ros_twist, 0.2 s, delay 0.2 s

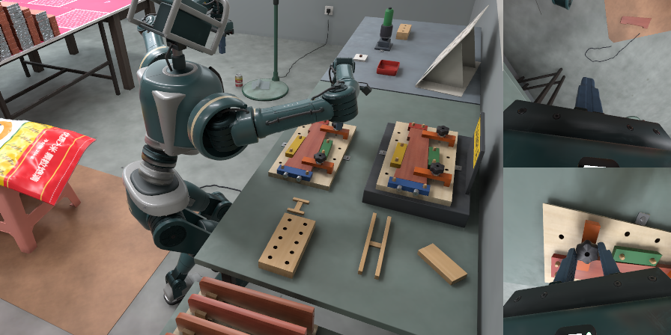R 529 -144 851, 1 0 -100, -49 -87 0, 37. L 350 379 991, 0 0 -100, -17 99 0, 0. Base. Camera -348 -1082 1605, 39 70 -60, 86 -51 -3

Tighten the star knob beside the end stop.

right_twist: {linear: {x: 0.000, y: -0.001, z: 0.005}, angular: {x: 0.00, y: 0.00, z: 0.00}}
right_gripper: {position: 0.052}
left_twist: {linear: {x: 0.000, y: 0.000, z: 0.000}, angular: {x: 0.00, y: 0.00, z: 0.00}}
left_gripper: {position: 0.000}
cmd_vel: {linear: {x: 0.000, y: 0.000}, angular: {z: 0.00}}
